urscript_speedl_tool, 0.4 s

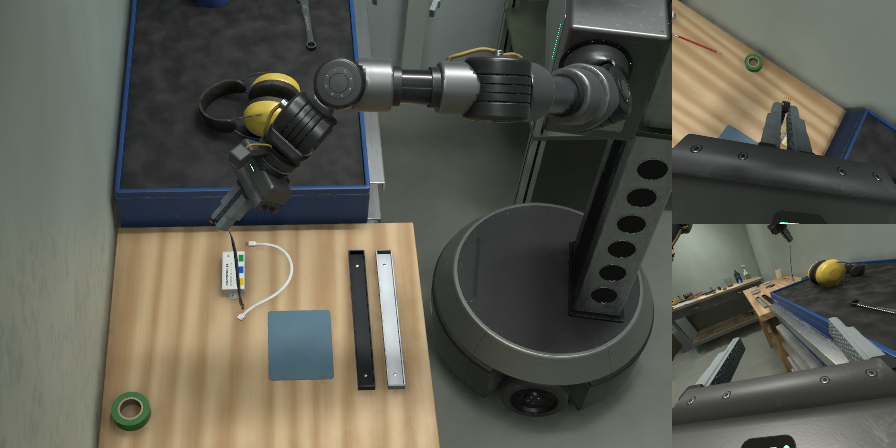R 191 1504 1780, -31 7 -95, -95 4 32, 110. L -129 1357 1088, -59 75 -28, -42 0 91, 9. Camera 1634, 3 78 62, 100 -3 0

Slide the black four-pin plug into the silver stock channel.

speedl(in_tool([0.000, 0.000, 0.000, 0.00, 0.00, 0.00]), a=5) # right
rq_move(0) # right
speedl(in_tool([-0.019, -0.002, -0.022, 0.02, 0.01, -0.11]), a=5) # left
rq_move(255) # left
